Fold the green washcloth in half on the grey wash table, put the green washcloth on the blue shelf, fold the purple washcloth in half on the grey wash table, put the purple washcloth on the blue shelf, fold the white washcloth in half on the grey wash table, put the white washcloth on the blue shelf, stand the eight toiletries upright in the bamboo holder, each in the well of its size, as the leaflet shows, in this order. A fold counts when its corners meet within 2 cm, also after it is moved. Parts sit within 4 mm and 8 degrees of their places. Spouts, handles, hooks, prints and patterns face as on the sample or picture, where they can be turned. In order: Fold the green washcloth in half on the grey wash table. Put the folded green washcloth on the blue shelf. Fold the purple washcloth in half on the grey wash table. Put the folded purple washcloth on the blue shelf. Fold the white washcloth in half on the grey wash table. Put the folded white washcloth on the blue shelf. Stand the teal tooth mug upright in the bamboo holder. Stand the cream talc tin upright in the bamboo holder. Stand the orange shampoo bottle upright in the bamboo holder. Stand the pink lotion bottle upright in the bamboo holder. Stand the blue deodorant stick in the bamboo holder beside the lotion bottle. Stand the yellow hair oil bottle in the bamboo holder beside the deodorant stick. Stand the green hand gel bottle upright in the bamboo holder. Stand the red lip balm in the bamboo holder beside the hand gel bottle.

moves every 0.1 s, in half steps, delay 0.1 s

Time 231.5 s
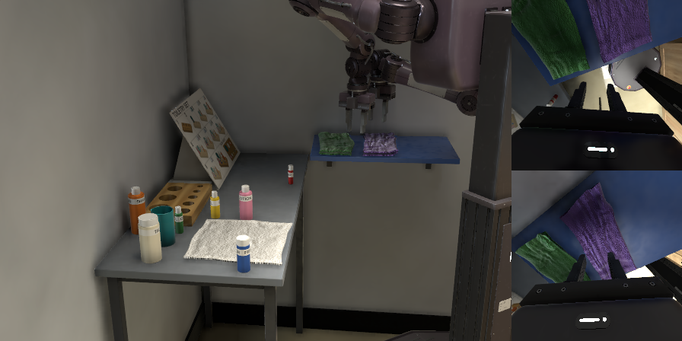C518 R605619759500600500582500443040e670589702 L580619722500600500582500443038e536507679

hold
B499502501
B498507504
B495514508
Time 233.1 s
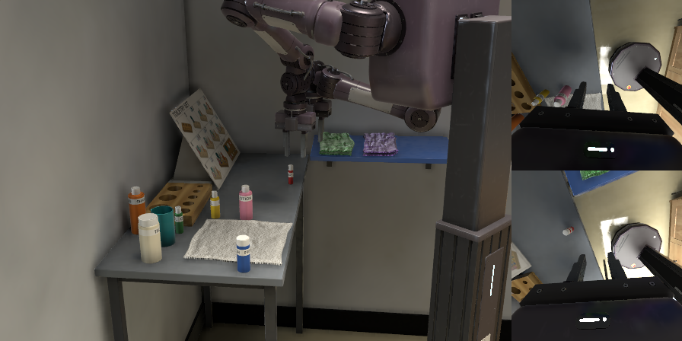C518 R534619691500600500594500465040e611589653 L519619650500600500594500465038e488507597

B477561535
B478558533
B480555531
B482551530
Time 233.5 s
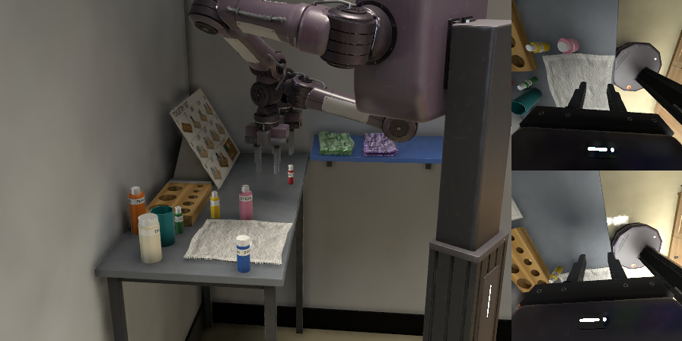C518 R513619662500600500597500474040e596589634 L501619620500600501597500474038e477507569

B483546527
B485540523
B488535520
B491528516
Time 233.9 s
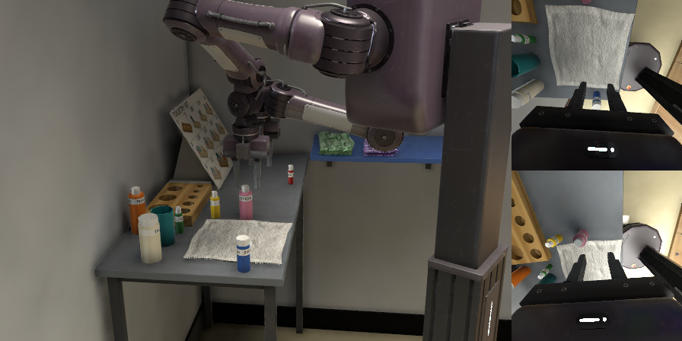C518 R496619634500600501598500482040e579589610 L488619591500600501598500482038e467507534

B493521512
B495513508
B498506503
hold
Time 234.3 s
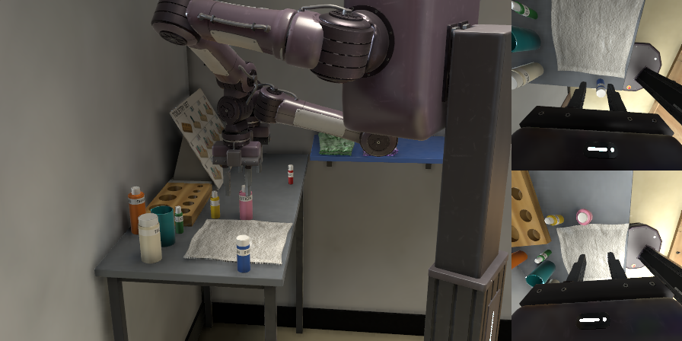C518 R491619625500600501599500485040e575589604 L484619582500600501599500485038e465507525

hold
hold
hold
L501498496
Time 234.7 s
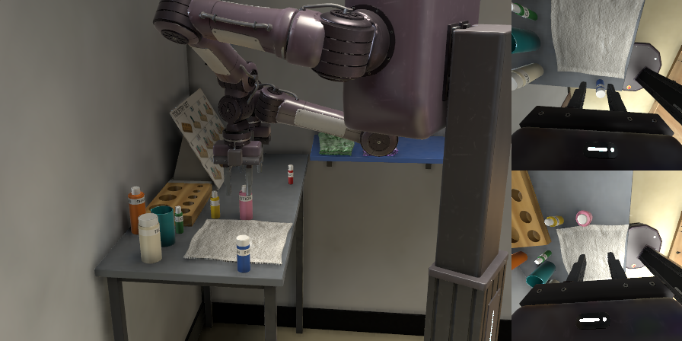C518 R491620627500600500599500485040e575589604 L485619583500600500599500485038e465507524

hold
hold
hold
R502508501 L500508500
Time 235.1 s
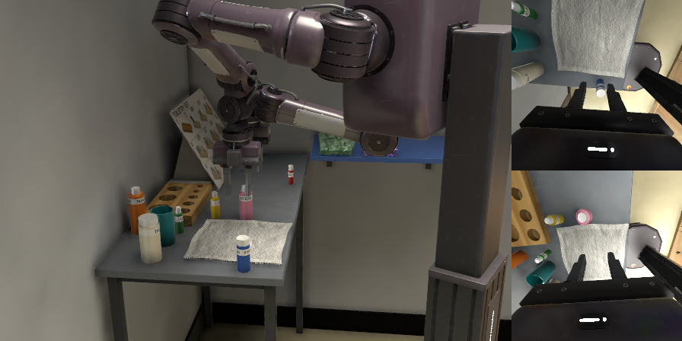C518 R491619626500600500599500485040e575589604 L484619582500600500599500485038e465507524

R499516502503500500500 L497518500
R493530503506500499500 L493530500
R490542503506500499500 L490542500
R490552503506500499500 L487554501
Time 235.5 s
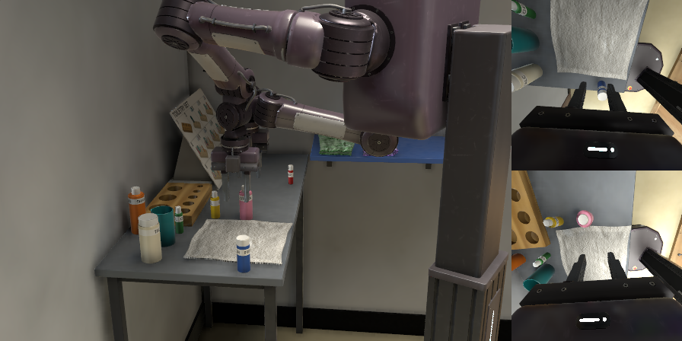C518 R490626627501600503599500485040e574589603 L483626583500600500599500485038e465512526

R491558506507500500500 L486558502
R491560506507500500500 L489558502
R492558504504500501500 L492558501e503554510
R496552502504500501500 L493552500e502560501
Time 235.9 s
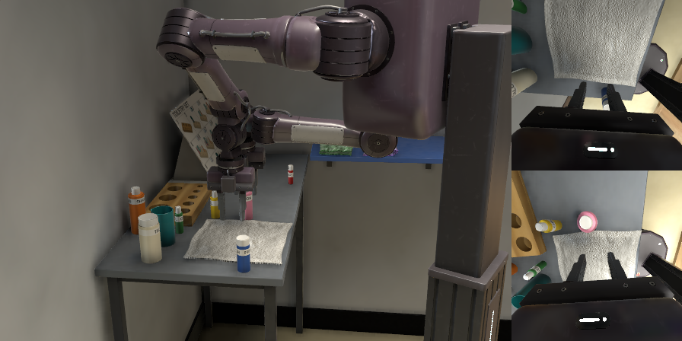C518 R487638628502600507599500485040e574589602 L480638583500600500599500485038e465518528

R500546500 L497546498500500500500e502556497
R500542500 L500542497e507546505
R501540498 L501540498e508544506
R503538500 L502538501e507542500
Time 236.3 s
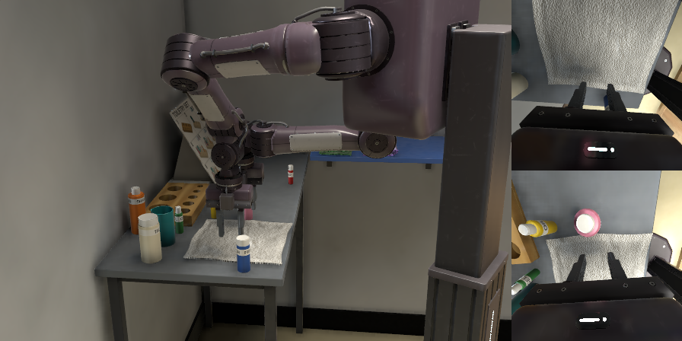C518 R487648628502600509599500485040e572589599 L479648583500600500599500485038e465530528

R503538500 L503538500e509540501
R501534498 L503534500
R501528498 L501528498
R503520500 L501522498
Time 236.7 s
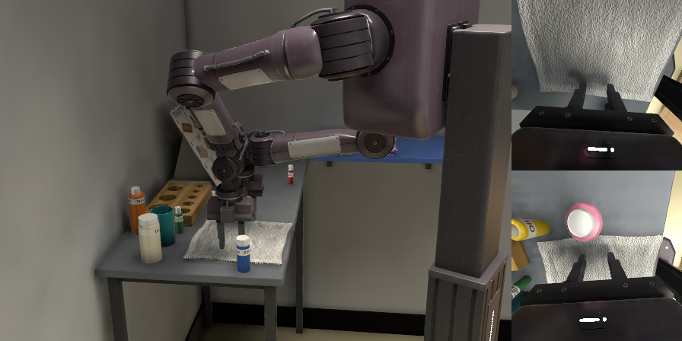C518 R487657628502600509599500485040e571588597 L479657583500600500599500485038e467539528

R503512500 L503514500
R503506500
hold
hold
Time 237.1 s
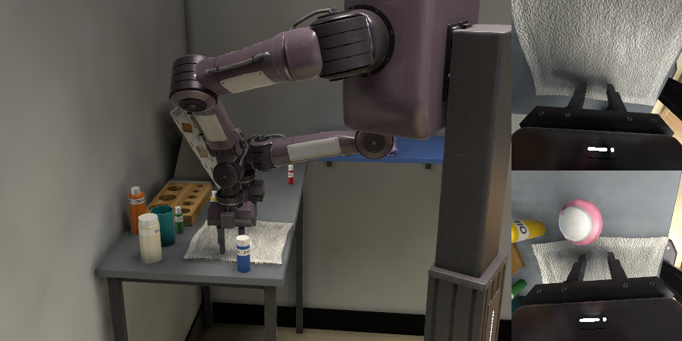C518 R487659628501600509599500485040e570588596 L479659583500600500599500485038e468540528

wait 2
L500500500
R503502500 L500502500
R503504500 L503506500
R501504498 L502506497
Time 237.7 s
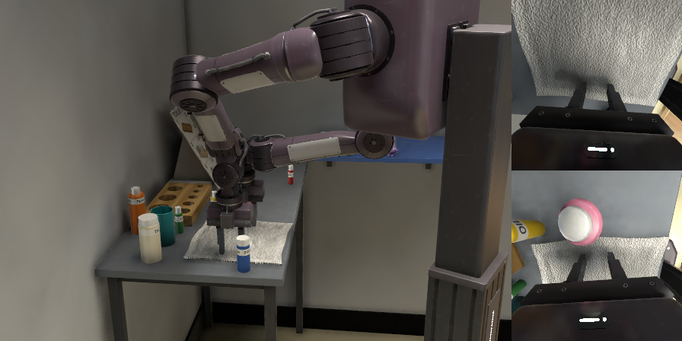C518 R487660628501600509599500485040e570588596 L479660583500600500599500485038e468540529

R501504498 L501506498
R503502500500500500497 L501504498
R503500500
hold
R503500500500500500496
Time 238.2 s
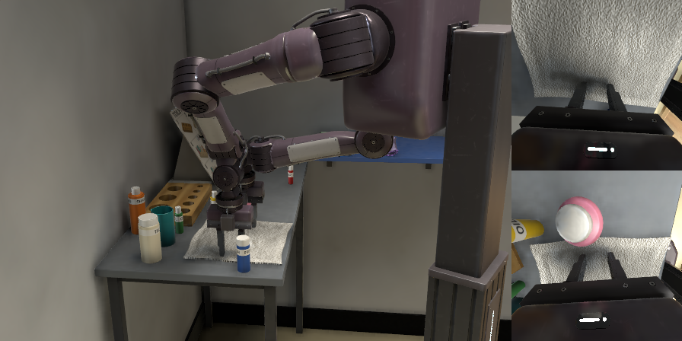C518 R487661628501600509599500485040e570588596 L479661583500600500599500485038e469541529

R503500500500500500490
R503500500500500500503
hold
hold
hold
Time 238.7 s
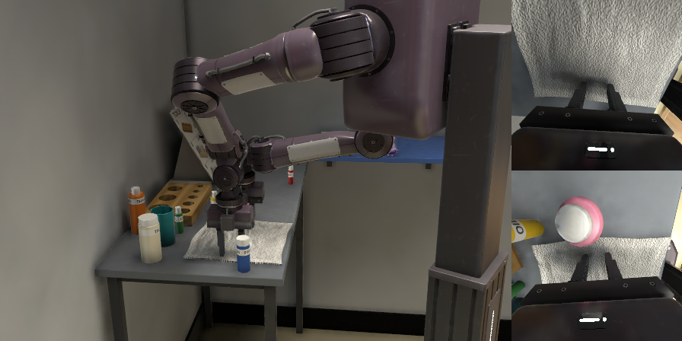C518 R487661628501600509599500485030e570588596 L479661583500600500599500485038e469541529

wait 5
R501500498500500500495 L501502498500500500495
hold
hold
hold
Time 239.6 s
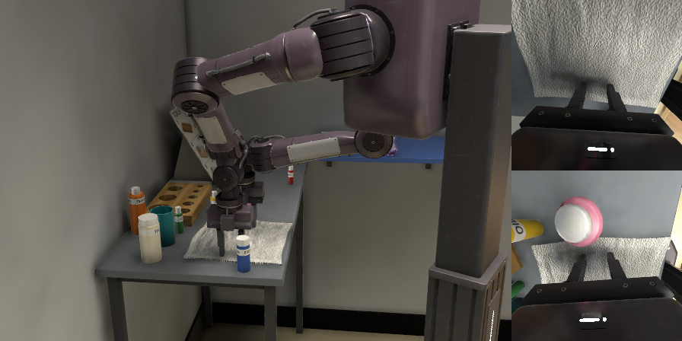C518 R487661628502600509599500485039e570588596 L479661583500600500599500485038e469541529

hold
hold
R503500500500500500496 L501502498500500500496
hold
hold
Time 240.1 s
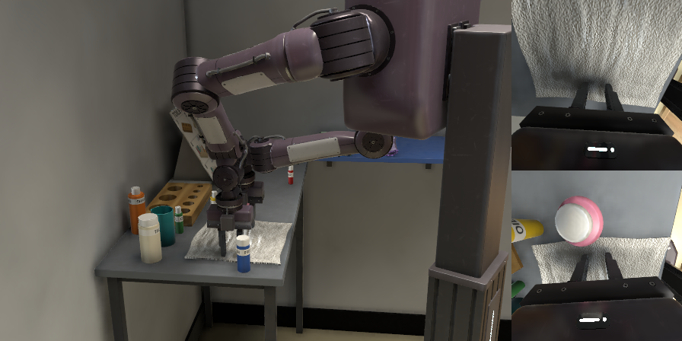C518 R487661628501600509599500485031e570588596 L479661583500600500599500485031e469541529

hold
R502500501500500500496 L501500498500500500495
hold
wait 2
R503500500500500500495 L503502500500500500496
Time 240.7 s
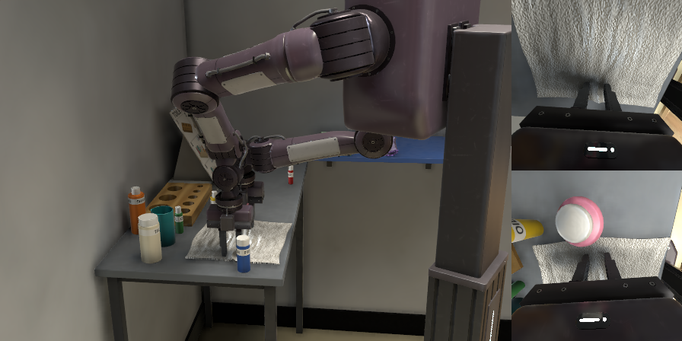C518 R487661628502600509599500485028e570588596 L479661583500600500599500485026e469541529

hold
hold
hold
R503500500500500500496 L501500498500500500496
hold
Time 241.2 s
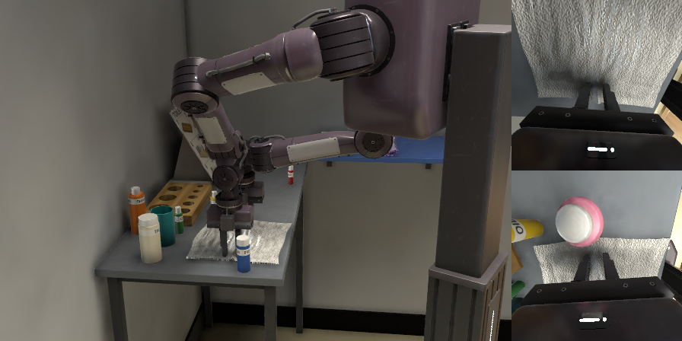C518 R487661628502600508599500485023e570588596 L479661583500600500599500485023e469541529

hold
hold
R503500500500500500496 L503502500499500502495
hold
hold
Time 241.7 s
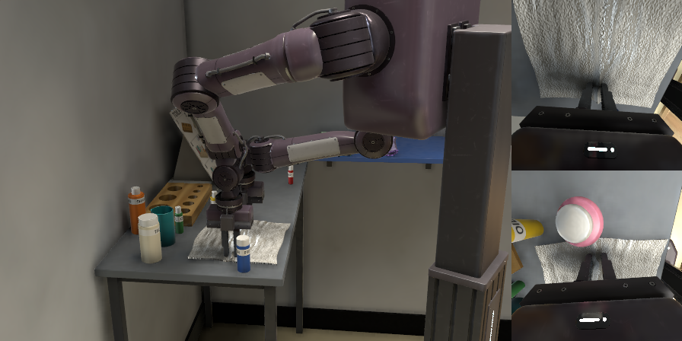C518 R487661628502600508599500485016e570588596 L479661583500600500599500485015e469541529

hold
R503500500500500500495 L501502498500500500496
hold
hold
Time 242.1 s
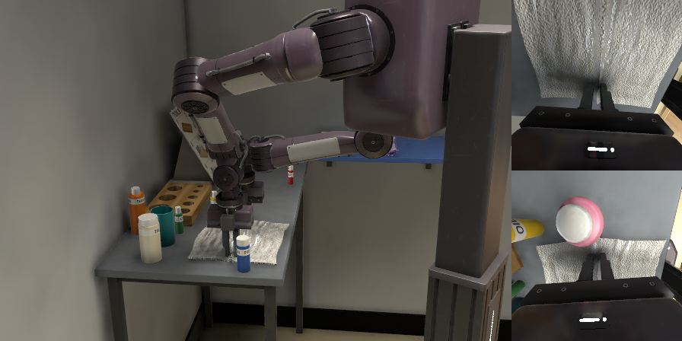C518 R487661628501600508599500485012e570588596 L479661583500600500599500485012e469541529

hold
R503502500500500500494 L501500498500500500494
R503502500500500500494 L501500498500500500494
L501502498
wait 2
R503500500500502500490 L501500498500500500490
hold
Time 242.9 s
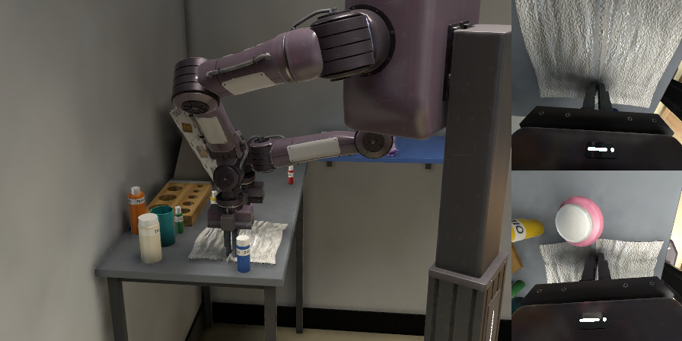C518 R487661628501600508599500485005e570588596 L479661583500600500599500485005e469541529

hold
hold
hold
R502502501
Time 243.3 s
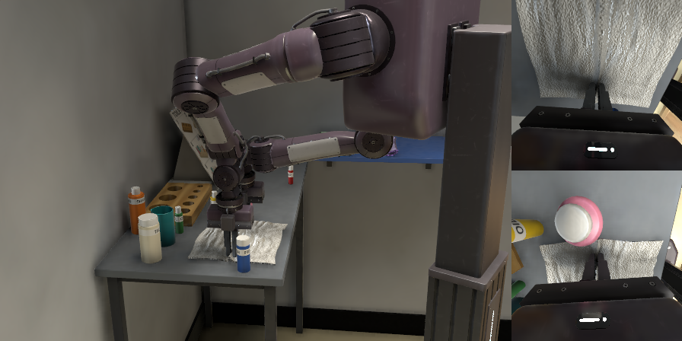C518 R487661628501600508599500484004e570588596 L479661583500600500599500485004e469541529

hold
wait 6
R502498501 L501498498
R500492500 L500492497
R500484500502500501500 L498484499
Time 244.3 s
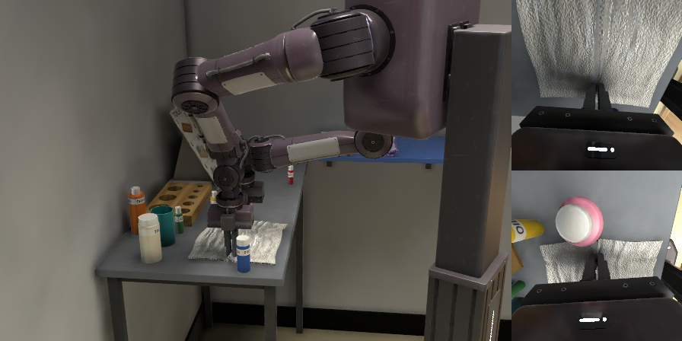C518 R486661628501600508599500484004e570588596 L479661583500600500599500485004e469541529

R498478499 L498478499
R498472499 L500472497
R497468498 L498468499500500503500
R496466499500500503500 L498466499e494476501
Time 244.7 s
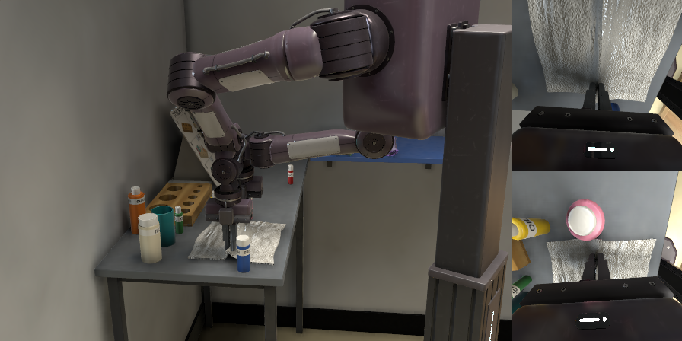C518 R486656628501600509599501485004e570588597 L478656583500600500599500485004e467539527

R496466499 L497466498
R496466499 L496466499
R496464499 L496466499
R493462500500500503500 L494462498500500503500
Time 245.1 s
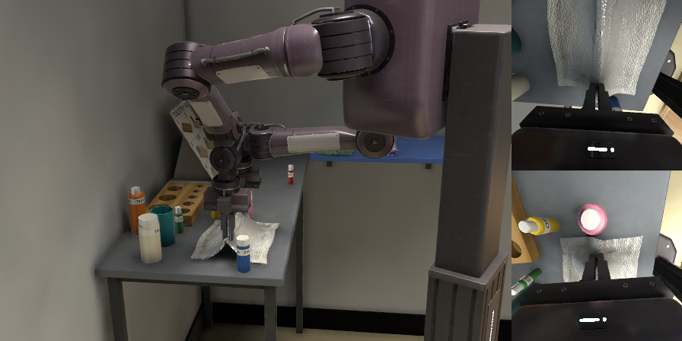C518 R484648628500600509599502485004e571588598 L477649583499600500599501484004e465533526

R490458500 L490458500
R487456501 L487456501500500503500
R486456502500500503500 L484456501
R483460503 L484460501500500503500
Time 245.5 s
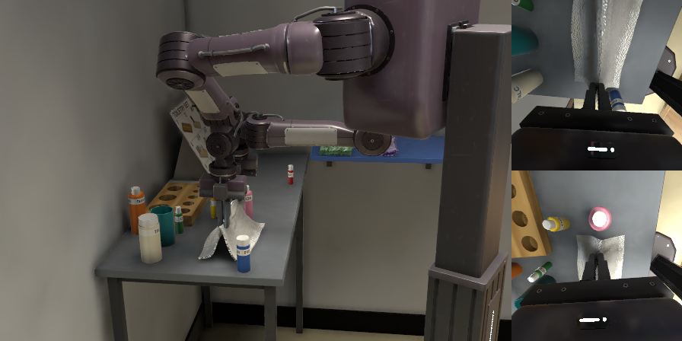C518 R481639628498600509599503485004e569587600 L474640583497600501599503485004e464528523

R483464503500500503500 L483466503499500504500e499478502
R482472502 L483474503e500480503
R480480503500500503500 L482480502500500503500e499488504
R478484504501500506500 L476482503
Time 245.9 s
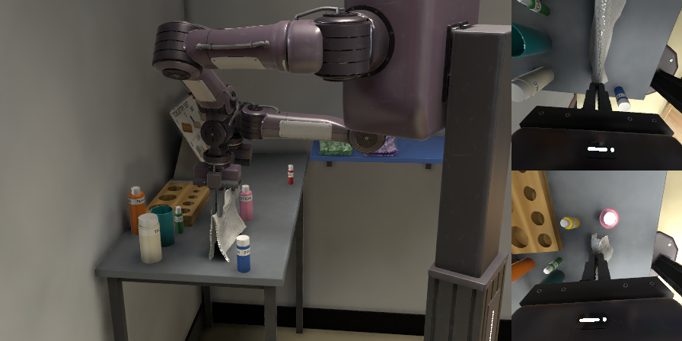C518 R477633629497599509599505485004e566586602 L470633584495600501599505484004e463523522

R478486504 L476486503500500503500
R478488504500500503500 L475488504499500504500
R478488504500500503500 L478490504499500504500
R483492503500500503500 L483492503
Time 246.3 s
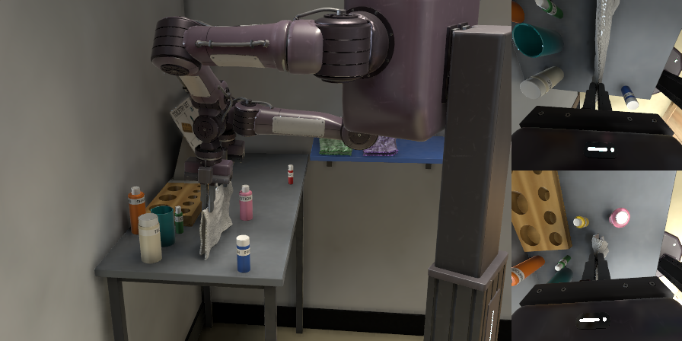C518 R471630630494599510599507485004e562584602 L464630585492600501598508484004e463521522

R490494503 L490494500500500503500
R497496500500502503500
L501498498
hold
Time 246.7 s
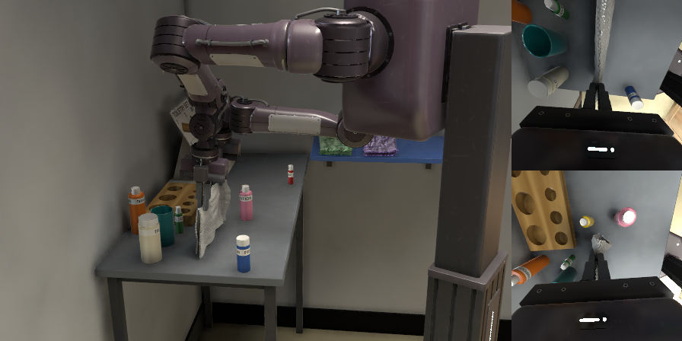C518 R469629630493599510598509484004e559582601 L462629585491600501598509484004e462521522

hold
hold
hold
hold
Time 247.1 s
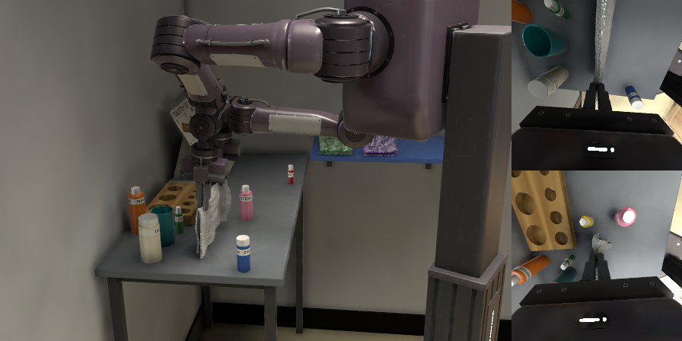C518 R469629630493599510598509484004e560582601 L462630585491600501598509484004e462521522

hold
hold
hold
hold
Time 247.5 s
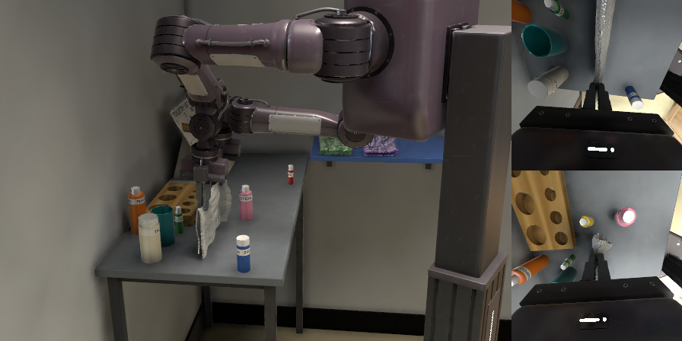C518 R469629630493599510598509484004e560582601 L462630585491600501598509484004e462521522

hold
hold
hold
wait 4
R507500497e498486496 L507500497
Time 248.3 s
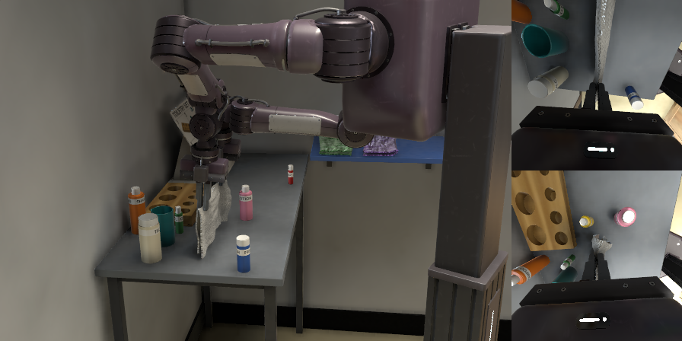C518 R469629630493599510598509484004e560582601 L462630585491600501598509484004e462521522

R512502496 L512502496
R521506495500500503500 L519506494500500503500
R526510494 L523510492
R527510492 L526508491
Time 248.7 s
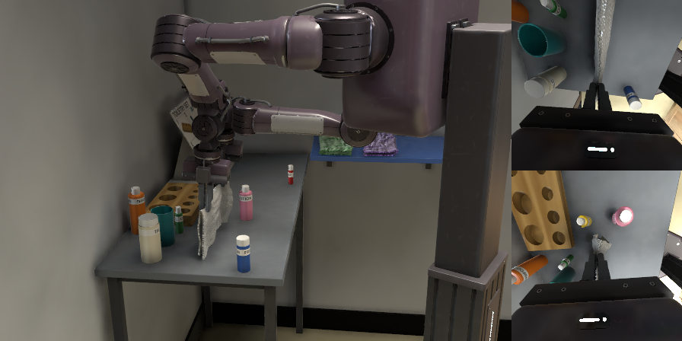C518 R471630629492599510598510484004e562582601 L464631585491600501598509484004e463521522

R527510492 L527510492
R529508494 L529510494500500503500
R531508495 L531508495
R531508495 L531508495
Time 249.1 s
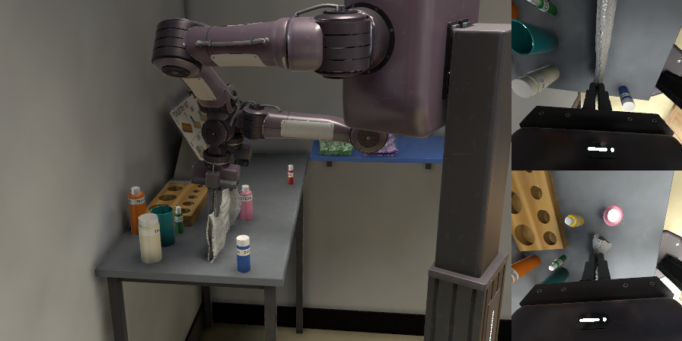C518 R477633628492599510598510484004e568586600 L469633583490599501598510484004e463522522

R532510496 L531508495
R532510496 L533510494
R530510496 L533512494
R531514495 L531514495501500498500
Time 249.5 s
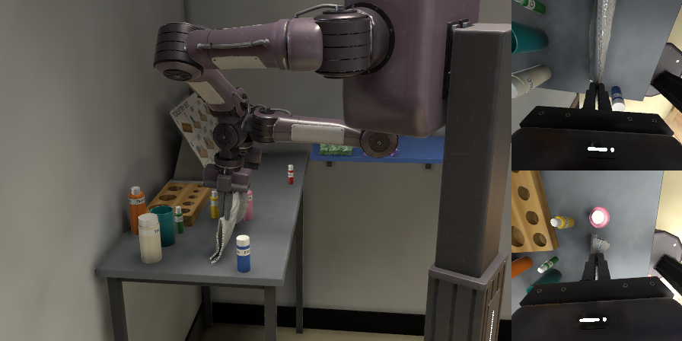C518 R484635627492599510598510484004e576589599 L477636582489599501598511484004e463525523

R531516495 L528514495
R530516496 L528516495498500499500e505510511
R528518495501500498500 L528518495498500499500e507510515
R527520497500500497500 L528520495500500497500e506512512
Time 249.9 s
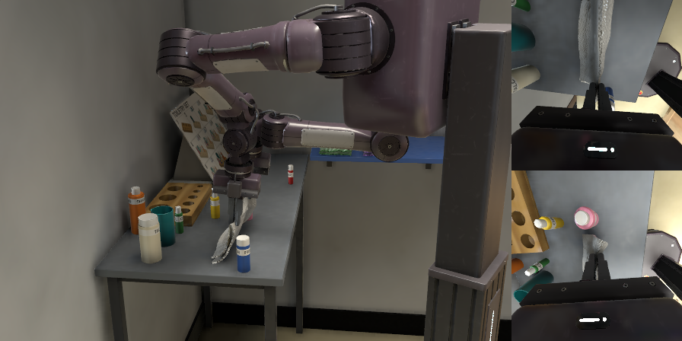C518 R490639626492599510598510484004e581591598 L483639581491600501598509484004e464528525

R527520497500500497500 L527520497
R525520496500500497500 L525520496500500497500
R523520494500500497500 L523520494
R522520496500500497500 L522522493500500497500
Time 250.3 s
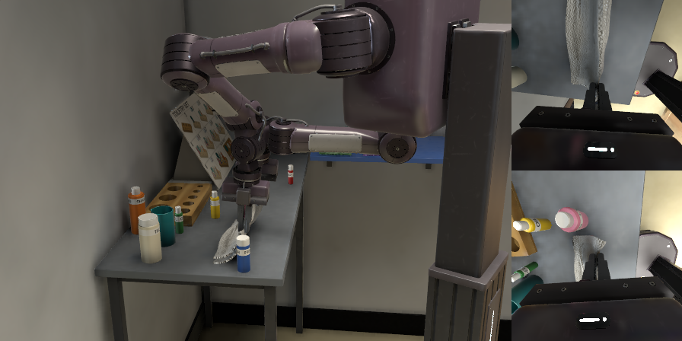C518 R495643625494599510599507485004e584592597 L488644580493600501598508484004e465530527

R522522496500500497500 L521522495500500497500
R520522497 L518522498500500497500
R517522497501500498500 L517522497
R515524496 L515522496
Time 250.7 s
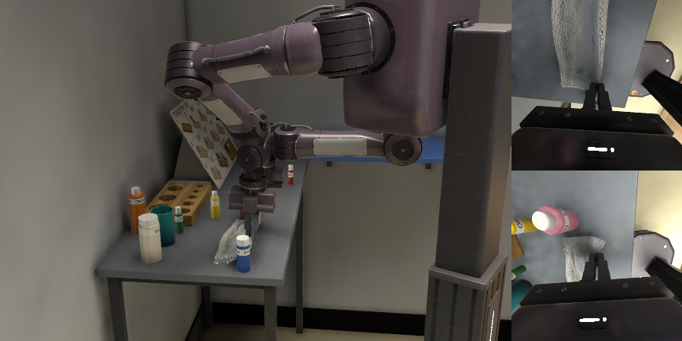C518 R499648624496599509599506484004e587593595 L492649580495600501599505484004e467534528

R514524498501500498500 L515524496501500498500
R515524496 L515526496
R515524496498500499500 L512524496
R512522496 L512522496
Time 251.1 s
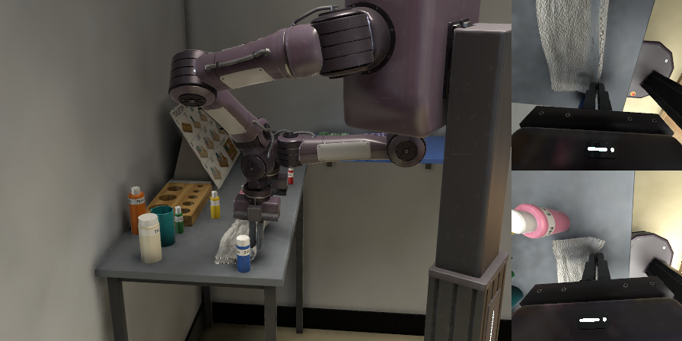C518 R502654624497599510599504485004e589593594 L495654579496600501599505484004e468538529

R510518500 L511518498500500497500
R508514499 L508514499
R507508497 L506508499
R503502500501500498500
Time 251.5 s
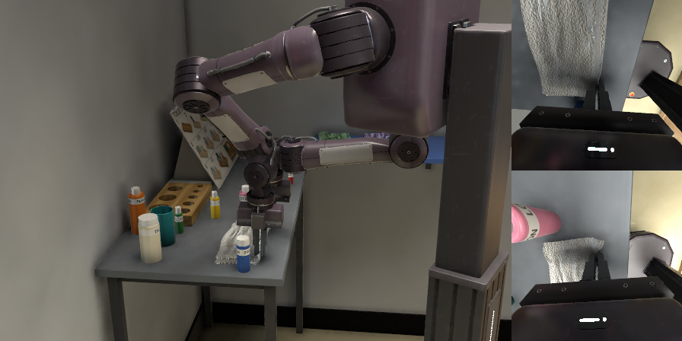C518 R504658624497600509599504485004e590594592 L497659579497600501599503484004e469541529

hold
hold
hold
R501500498500500500510 L501500498500500500510
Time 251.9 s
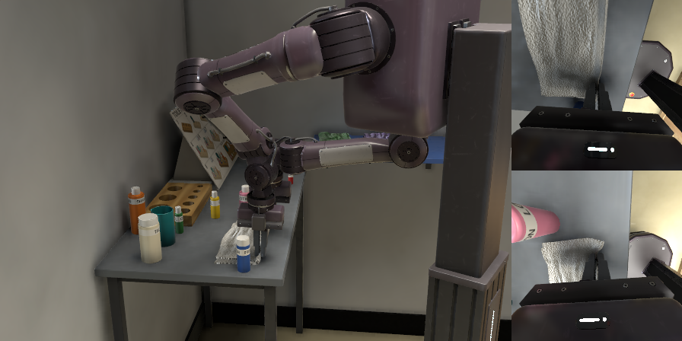C518 R504659624498600509599503485004e590593592 L497659579497600501599503484004e470542530

R501500498500500500503 L501500498500500500503
R503500500500500500510 L501498498500498500510
hold
R501500498 L501498498500500500500
hold
